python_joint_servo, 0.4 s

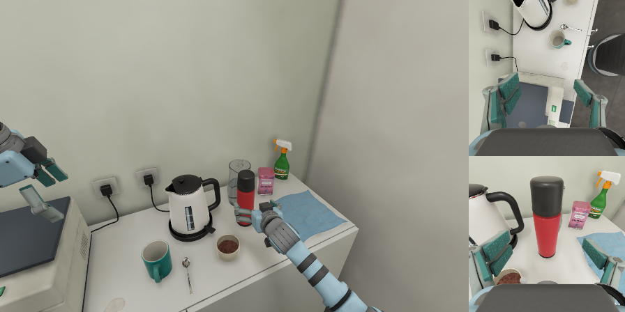R joints 5 30 102 -2 -44 35, 533 -415 176, 89 -29 -37, -31 -95 -1, 120. L joints 94 -10 32 11 -110 -77, 584 77 410, 22 -20 -95, -97 1 -23, 96. Torso joints 401. Camera 96 -49 706, 72 -47 -50, -54 -84 0
right.servo_j([0.096, 0.526, 1.773, -0.034, -0.763, 0.609])
right.gripper.move(0.120)
left.servo_j([1.632, -0.174, 0.557, 0.185, -1.925, -1.342])
left.gripper.move(0.096)
torso.move(0.401)

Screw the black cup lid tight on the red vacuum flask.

right.servo_j([0.088, 0.529, 1.784, -0.036, -0.766, 0.615])
left.servo_j([1.631, -0.175, 0.560, 0.184, -1.926, -1.342])
